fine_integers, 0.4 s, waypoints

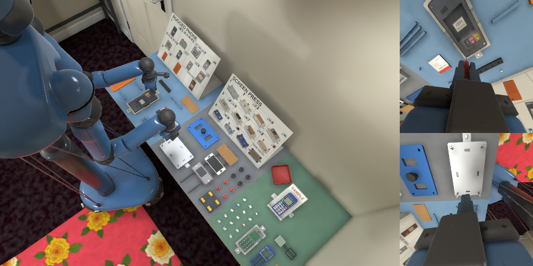R 367 -271 136, 0 0 -100, -99 -15 0, 0. L 462 43 96, 0 0 -100, 70 71 0, 14. Base. Camera 151 -775 1407, 25 31 -92, 79 -62 0
36682,-27097,13553,23813,-20395,-1,0,46213,4250,9637,-11933,-29036,4,1378,0,0,0

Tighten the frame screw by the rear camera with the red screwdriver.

36709,-27092,13533,23812,-20395,-8,38,46199,4298,9315,-12308,-28895,18,48,4,-16,0
